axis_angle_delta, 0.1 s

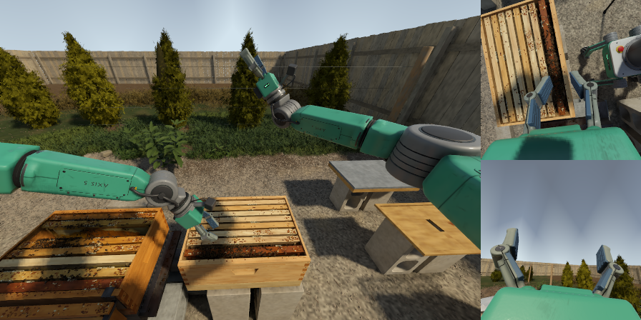R 723 -60 1287, 30 56 77, 92 -37 -9, 116. L 453 66 810, 0 -52 -85, -100 1 -1, 33. Base. Camera 134 -4 1268, 85 -4 -52, -5 -100 0

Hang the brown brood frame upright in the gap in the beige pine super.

right position: 0.0 0.0 0.0; rotation: 0.99 0.15 0.02 0.1
left position: 0.0 0.0 -0.1; rotation: 0.57 0.73 -0.38 0.2
base: 0.0 0.0 0.0
